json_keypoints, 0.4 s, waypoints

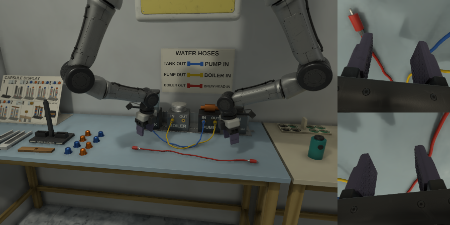R 181 -190 79, 6 -18 -98, -94 -33 0, 54. L 218 212 80, 10 16 -98, 86 -52 0, 54. Base. Camera -822 -46 549, 93 13 -34, 13 -99 -1
{"right": {"points": [173.3, -168.9, 197.0, 215.3, -177.7, 79.0, 145.9, -202.2, 79.1]}, "left": {"points": [205.5, 193.1, 197.6, 249.3, 193.4, 80.0, 186.3, 231.4, 79.6]}, "base": [0.0, 0.0, 0.000]}

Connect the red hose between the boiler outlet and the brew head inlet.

{"right": {"points": [117.4, -214.6, 186.6, 150.4, -242.0, 68.6, 77.4, -232.4, 69.0]}, "left": {"points": [160.6, 186.7, 187.5, 200.0, 204.5, 69.7, 127.0, 214.4, 69.8]}}
